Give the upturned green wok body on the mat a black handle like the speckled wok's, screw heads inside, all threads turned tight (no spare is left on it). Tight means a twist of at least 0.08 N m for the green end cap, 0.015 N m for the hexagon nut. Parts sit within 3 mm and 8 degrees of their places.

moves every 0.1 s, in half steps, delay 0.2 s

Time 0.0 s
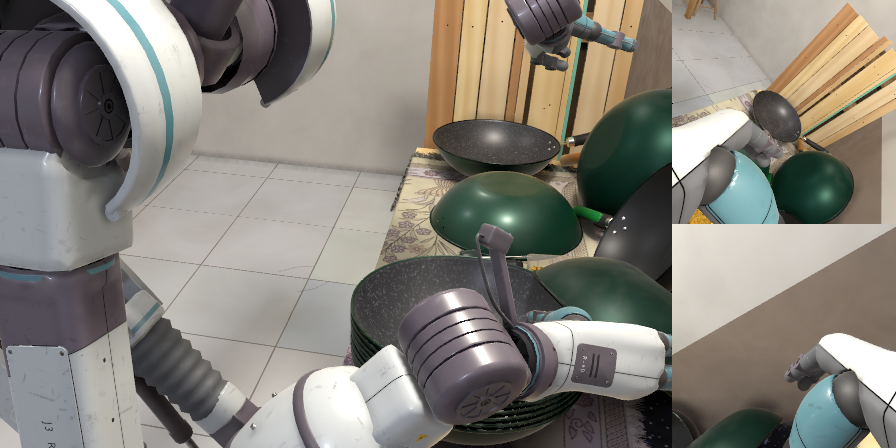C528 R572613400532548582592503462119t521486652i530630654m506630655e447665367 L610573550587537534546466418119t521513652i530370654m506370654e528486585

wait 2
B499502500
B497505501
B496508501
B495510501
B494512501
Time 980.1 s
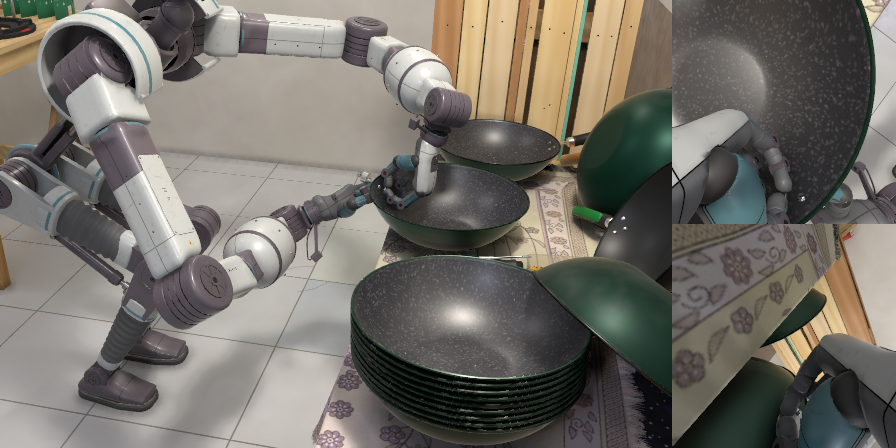C528 R532681642575449458548497588000t524546633i527568635m509556579e437688538 L534681642427554541459416536000t519451634i533434636m508445591e522615736

Lt495503499i504496500
Lt497505500i502495500
Lt503507500i497494500
Lt508508501i492494500
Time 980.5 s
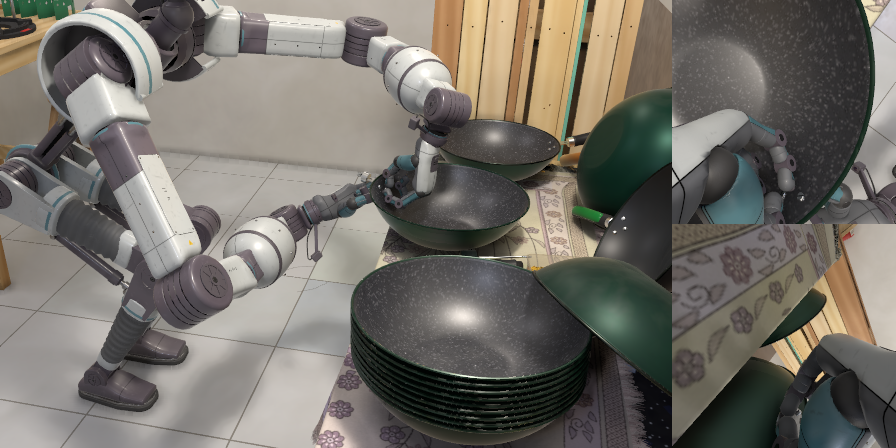C528 R532681642575449458548497588000t524546633i527568635m509556579e437688538 L534681642427554541459416536000t514450632i537433635m508445591e523615736

Lt510506501i491496500
Lt508502501i494499500
Lt504497500i497504499
Lt502493499i500507499
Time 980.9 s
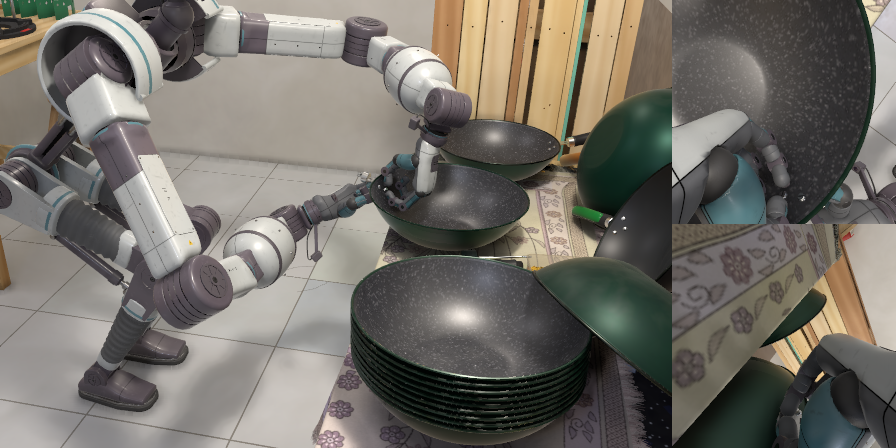C528 R532681642575449458548497588000t524546633i527568635m509556579e437688538 L534681642427554541459416536001t523457633i528427635m508445591e522615736

Lt501492498i500508499
Lt500495499
Lt499495498i501505498
Lt498494498i502505498
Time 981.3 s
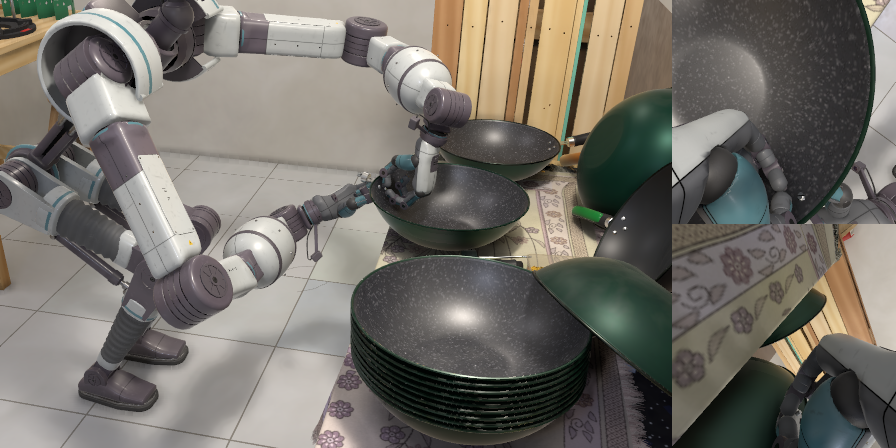C528 R532681642575449458548497588000t524546633i527568635m509556579e437688538 L534681642427554541459416536000t525454634i527431635m508445591e522615736

Li503505498
Lt497493498i503506498
Li503506498
Lt498492497i502506498
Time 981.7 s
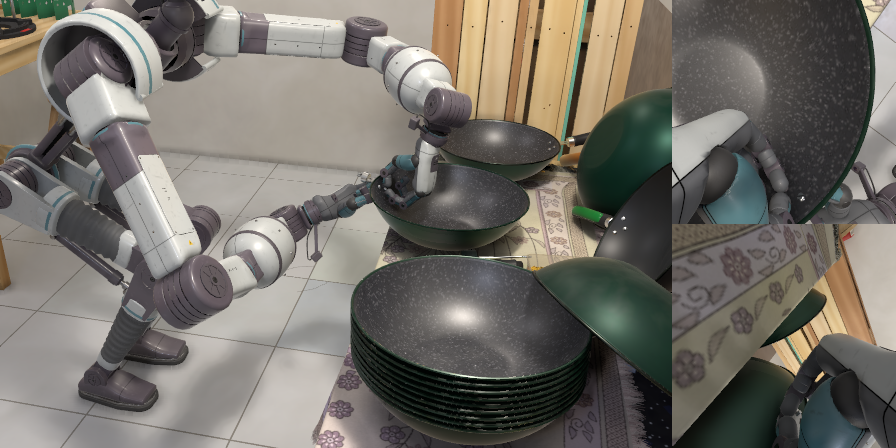C528 R532681642575449458548497588000t524546633i527568635m509556579e437688538 L534681642427554541459416536000t522453634i530432635m508445591e522615736

Lt499492497
Li500506498
Lt496499499i503499500
Lt494502500i505496501
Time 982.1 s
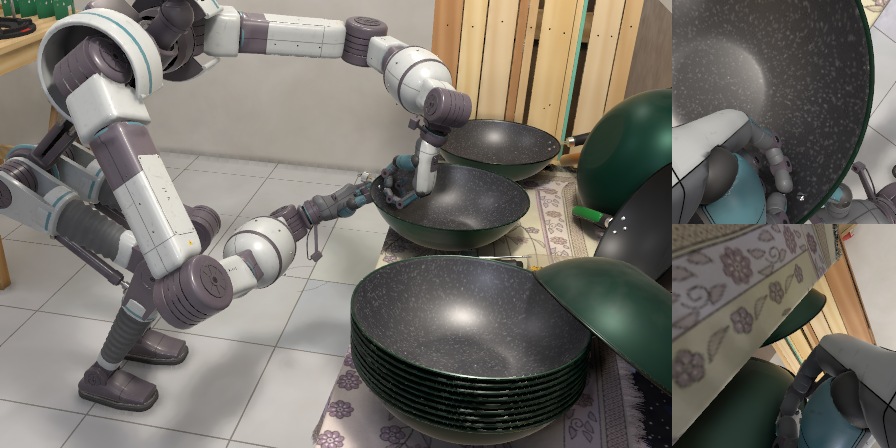C528 R532681642575449458548497588000t524546633i527568635m509556579e437688538 L534681642427554541459416536000t518450634i533435635m508445591e522615736

Lt495503500
Lt500506500i500494500
Lt506508500i494494499
Lt510508501i491494500
